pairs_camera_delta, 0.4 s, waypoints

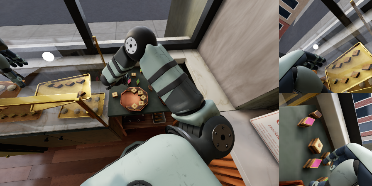R -89 -77 711, 32 42 85, -14 -86 48, 28, tips 12 11 104, 12 67 106, 5 37 62, -8 34 55. L -352 -61 299, 0 53 85, 50 74 -46, 81, tips 13 10 103, 18 -89 104, 3 -89 105, -11 -90 102. Base. Head -30 58. Camera 616, 0 -53 -85

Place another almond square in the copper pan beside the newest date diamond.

R: position x=-26 y=-54 z=+51 rotation rx=-6.3 ry=-21.9 rz=-1.0 grip=+1 thumb thumb_x=+0 thumb_y=-1 thumb_z=+0 index index_x=+0 index_y=+0 index_z=+0 middle middle_x=+0 middle_y=+0 middle_z=-1 ring ring_x=+0 ring_y=+0 ring_z=+0 | L: position x=+1 y=-1 z=+1 rotation rx=-0.1 ry=-0.1 rz=+0.0 | base forward=+0 left=+0 turn_left=+0.0
